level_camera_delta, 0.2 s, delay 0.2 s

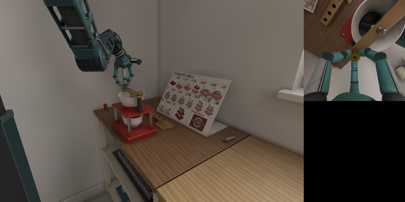R -152 184 838, 0 100 0, -71 0 -70, 19, tips 0 -17 150, 16 9 151, -16 9 151. Base. Camera 420, 0 32 95, 100 1 0

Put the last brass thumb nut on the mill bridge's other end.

R500500500500579500506t500530480i461477465m537479468 B500500500
